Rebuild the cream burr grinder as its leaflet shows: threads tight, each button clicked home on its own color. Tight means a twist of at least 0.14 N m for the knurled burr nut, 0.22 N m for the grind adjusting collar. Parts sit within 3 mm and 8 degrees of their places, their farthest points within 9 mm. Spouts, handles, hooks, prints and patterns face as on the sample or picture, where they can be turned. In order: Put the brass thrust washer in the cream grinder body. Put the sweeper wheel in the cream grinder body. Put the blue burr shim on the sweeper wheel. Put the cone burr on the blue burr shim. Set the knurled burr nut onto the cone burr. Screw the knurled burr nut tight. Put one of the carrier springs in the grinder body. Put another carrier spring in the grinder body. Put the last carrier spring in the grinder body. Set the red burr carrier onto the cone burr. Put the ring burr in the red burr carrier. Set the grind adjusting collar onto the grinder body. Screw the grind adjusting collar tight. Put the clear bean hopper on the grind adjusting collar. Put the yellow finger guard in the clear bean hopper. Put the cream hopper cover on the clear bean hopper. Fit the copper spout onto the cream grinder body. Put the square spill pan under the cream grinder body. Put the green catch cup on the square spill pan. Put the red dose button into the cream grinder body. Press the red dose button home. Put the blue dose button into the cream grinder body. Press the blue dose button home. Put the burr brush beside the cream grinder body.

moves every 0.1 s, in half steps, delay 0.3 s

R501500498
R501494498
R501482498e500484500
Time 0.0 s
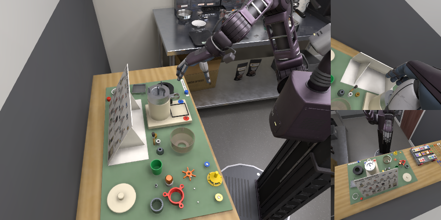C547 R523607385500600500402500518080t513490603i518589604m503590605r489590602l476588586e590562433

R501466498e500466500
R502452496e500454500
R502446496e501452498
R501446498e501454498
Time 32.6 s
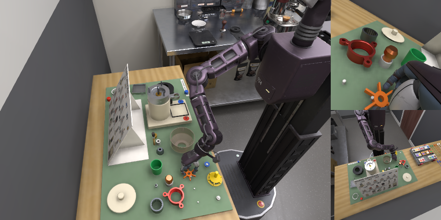C547 R523711351503597476401500485021t513516604i513563605m505536563r491534556l482532550e533638424

Rt500505500i500495500
hold
Rt500505500i500495500
Rt500504500i500495500
Rt500504500i500495500
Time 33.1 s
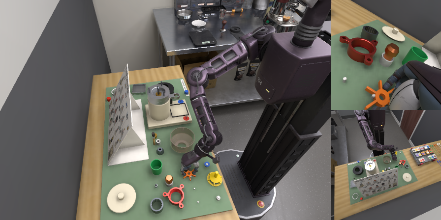C547 R523711351503597476401500485017t513518604i513561605m505536563r491534556l482532550e533638424

Rt500501500i500498500
Rt501505498i501495498m500500498r500500499l500501499
Rt501510497i501490497m500500497r501500497l501500498
Rt501511497
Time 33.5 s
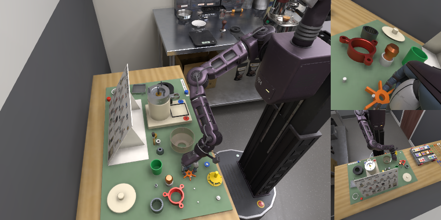C547 R523711351503597476401499485013t513521605i513557606m505536563r491534556l482532550e533638424

Ri501490498m500500497l501500498
Rm500500497r500500498l501500498
Rr500500498l500500498
Rt500511497i501489497m500500497r500500498l500500498
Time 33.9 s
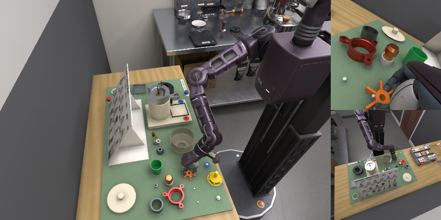C547 R523711351503597476401500485011t513522604i513556605m505536560r492534553l483533548e533638424

R501498498r500500498l500500498
R501488498m500500497r499500498
R502474494i502489497r499500498l500501498
R503458482
R504446469m500501499r500501498e498488488
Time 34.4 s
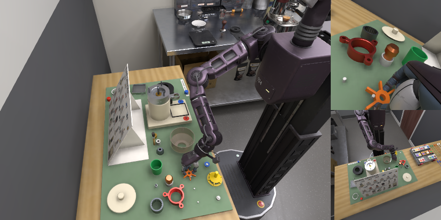C547 R523711351503597476401500485011t512523604i512556605m505536556r492533550l483533545e533638424

R500436474
R496428490e482456501
R486420518e471440522
R477420543e467438547
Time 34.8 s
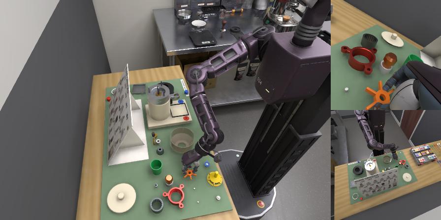C547 R523702347503597476401499485011t512523604i513556605m505537554r492534548l482534544e532635423

R469422567e469444574
R465426583
R465432592500498500500
R464438595
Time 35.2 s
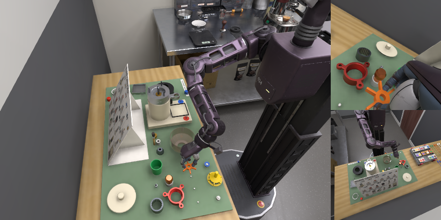C547 R519684354503597476401499485011t512523604i513556605m505537553r492534548l482534544e526623431

R465442598
R464446600
R465450598503498499500
R464452600e526456602
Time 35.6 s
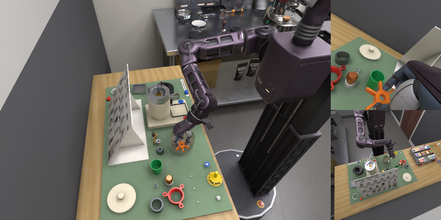C547 R512673370503597475401499484011t512523604i513556605m505537553r492534548l482534544e524614453

R464452600e534456604
R463452602
R463454602
R463456602500498500500t502511498m500501499r500501499l500501499e557470592
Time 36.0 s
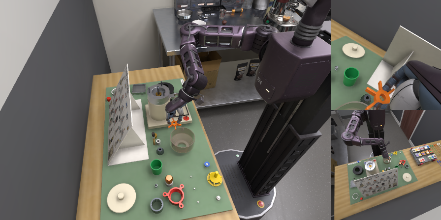C547 R505663391503597476401499483011t512523604i513556605m505537553r492534548l482534544e529605474

R462456604e561472582
R462458604e562480574
R465464596502500501500e557488561
R469470589
